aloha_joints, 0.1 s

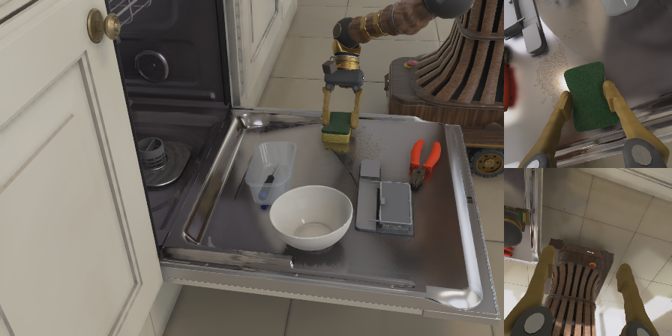R joints 107 7 63 93 106 66 -102, 430 9 328, 0 0 -100, 0 -100 0, 100. L joints 36 36 104 79 26 89 135, 392 351 29, 2 57 -82, 99 -12 -6, 50. Torso joints 20. Camera 337 1472 687, 20 -79 -58, -98 -20 -5
[0.626, 0.631, 1.816, 1.378, 0.446, 1.559, 2.357, 0.50, 1.868, 0.127, 1.105, 1.623, 1.855, 1.144, -1.775, 1.00, 0.020]

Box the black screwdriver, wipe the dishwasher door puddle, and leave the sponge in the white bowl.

[0.534, 0.712, 1.813, 1.559, 0.422, 1.626, 2.541, 0.49, 1.868, 0.127, 1.105, 1.623, 1.855, 1.144, -1.774, 1.00, 0.020]
